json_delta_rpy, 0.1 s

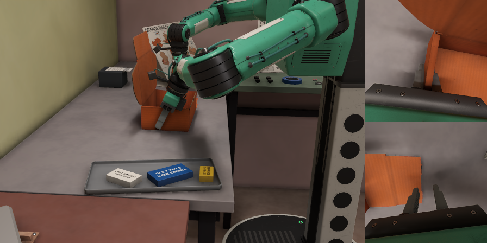R 457 -296 64, -3 -7 -100, 4 -100 7, 30. L 523 105 21, 42 -5 -91, -13 -99 0, 9. Base. Camera 459 1380 465, -1 -95 -32, -100 1 1

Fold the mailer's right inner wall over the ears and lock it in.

{"right": {"position": {"x": -0.1, "y": -7.8, "z": -4.1}, "rotation": {"roll": -0.9, "pitch": 0.3, "yaw": -1.9}}, "left": {"grip": 0.00}}
